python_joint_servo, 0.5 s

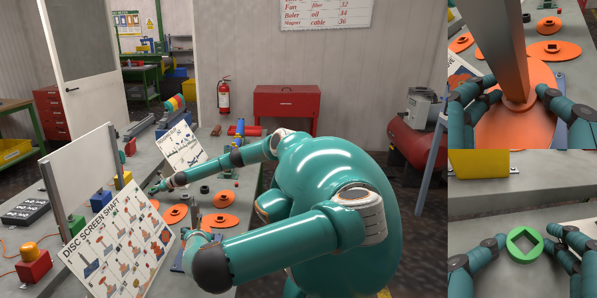R joints 32 59 -29 59 4 -34 160, 584 -678 799, 67 -56 -49, -57 -81 14, 45, tips 0 -27 145, 12 38 146, -12 31 149. L joints 91 31 -104 98 27 3 130, 375 -174 875, -4 -87 -49, -98 14 -17, 44, tips 0 26 147, 12 -38 147, -12 -33 149. Torso joints 476. Base. Camera 386 726 1580, -12 -92 -38, -99 15 -4
right.servo_j([0.558, 1.032, -0.514, 1.028, 0.067, -0.587, 2.793])
right.gripper.move(0.045)
right.move_thumb(0.000, -0.027, 0.145)
right.move_index(0.012, 0.038, 0.146)
right.move_middle(-0.012, 0.031, 0.149)
left.servo_j([1.594, 0.536, -1.810, 1.710, 0.468, 0.057, 2.277])
left.gripper.move(0.044)
left.move_thumb(0.000, 0.026, 0.147)
left.move_index(0.012, -0.038, 0.147)
left.move_middle(-0.012, -0.033, 0.149)
torso.move(0.476)
base.move(0.000, 0.000, 0.000)

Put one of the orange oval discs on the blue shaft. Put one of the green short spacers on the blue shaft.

right.servo_j([0.558, 1.031, -0.514, 1.025, 0.066, -0.584, 2.795])
right.gripper.move(0.030)
right.move_thumb(0.000, -0.018, 0.143)
right.move_index(0.012, 0.039, 0.147)
right.move_middle(-0.012, 0.019, 0.147)
left.servo_j([1.500, 0.496, -1.804, 1.633, 0.442, 0.068, 2.227])
left.gripper.move(0.029)
left.move_thumb(0.000, 0.015, 0.145)
left.move_middle(-0.012, -0.018, 0.146)
